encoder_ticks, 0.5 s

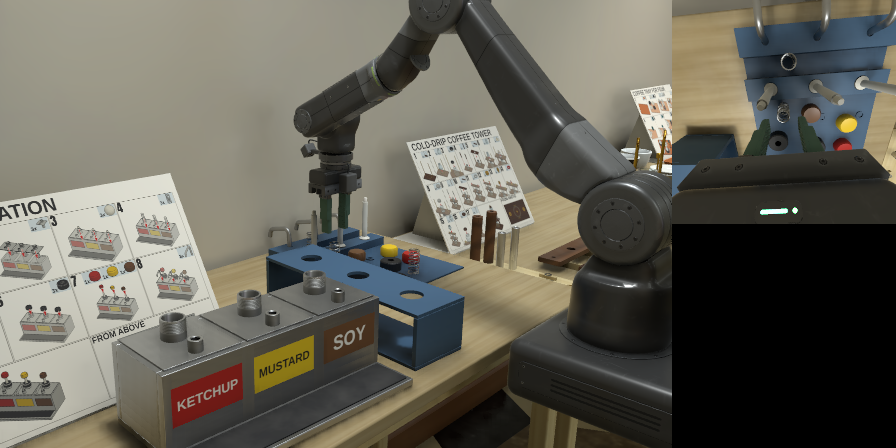R joints -2 54 64 0 62 2, 677 -43 91, 0 0 -100, 0 -100 0, 39. Torso joints 438. Base. Camera -300 997 503, 66 -70 -28, -73 -69 1
2026,2665,2777,2050,2748,2066,39,438,0,0,2048

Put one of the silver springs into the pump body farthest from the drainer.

2024,2696,2787,2050,2707,2068,39,438,0,0,2048
